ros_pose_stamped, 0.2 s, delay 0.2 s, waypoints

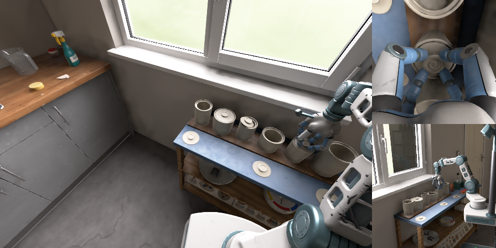R 524 -255 892, 0 0 -100, 48 -88 0, 36, tips 0 -28 157, 26 0 157, 0 27 157, -29 0 157. Base. Camera 17 181 1443, 66 15 -74, 22 -97 0
pose: {position: {x: 0.5236, y: -0.2547, z: 0.8920}, orientation: {x: -0.969, y: -0.248, z: 0.002, w: 0.002}}
gripper: {position: 0.0360}
thumb: {thumb_x: 0.0000, thumb_y: -0.0277, thumb_z: 0.1566}
index: {index_x: 0.0263, index_y: 0.0000, index_z: 0.1569}
middle: {middle_x: 0.0000, middle_y: 0.0273, middle_z: 0.1568}
ring: {ring_x: -0.0286, ring_y: 0.0000, ring_z: 0.1570}
base: {forward: 0.0000, left: 0.0000, turn_left: 0.000}

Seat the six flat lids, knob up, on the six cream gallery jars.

pose: {position: {x: 0.5241, y: -0.2551, z: 0.8896}, orientation: {x: -0.969, y: -0.248, z: 0.002, w: -0.003}}
gripper: {position: 0.0444}
thumb: {thumb_x: 0.0000, thumb_y: -0.0316, thumb_z: 0.1566}
index: {index_x: 0.0309, index_y: 0.0000, index_z: 0.1570}
middle: {middle_x: 0.0000, middle_y: 0.0319, middle_z: 0.1569}
ring: {ring_x: -0.0333, ring_y: 0.0000, ring_z: 0.1572}
